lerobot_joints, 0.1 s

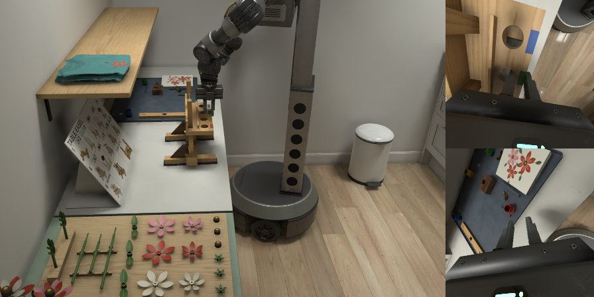R joints 41 17 -99 112 -17 -91 -34, 391 -29 913, 62 6 -78, -37 -86 -36, 25. L joints 5 89 -49 115 -48 -19 -145, 252 550 941, 2 2 -100, -96 -29 -2, 18. Torso joints 919. Base. Camera -139 2141 1734, 17 -84 -51, -98 -21 1
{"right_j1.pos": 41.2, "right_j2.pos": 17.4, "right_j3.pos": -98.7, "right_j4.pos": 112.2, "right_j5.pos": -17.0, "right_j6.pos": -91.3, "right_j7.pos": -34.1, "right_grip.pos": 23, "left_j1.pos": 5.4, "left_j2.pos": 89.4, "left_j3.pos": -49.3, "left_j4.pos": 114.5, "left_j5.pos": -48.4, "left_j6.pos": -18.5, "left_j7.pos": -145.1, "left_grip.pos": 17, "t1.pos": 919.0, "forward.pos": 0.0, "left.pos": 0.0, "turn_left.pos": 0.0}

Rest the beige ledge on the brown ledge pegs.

{"right_j1.pos": 41.3, "right_j2.pos": 17.4, "right_j3.pos": -98.9, "right_j4.pos": 112.2, "right_j5.pos": -17.0, "right_j6.pos": -91.2, "right_j7.pos": -34.0, "right_grip.pos": 23, "left_j1.pos": 4.4, "left_j2.pos": 86.3, "left_j3.pos": -50.1, "left_j4.pos": 111.6, "left_j5.pos": -46.3, "left_j6.pos": -20.6, "left_j7.pos": -147.4, "left_grip.pos": 8, "t1.pos": 919.2, "forward.pos": 0.0, "left.pos": 0.0, "turn_left.pos": 0.0}
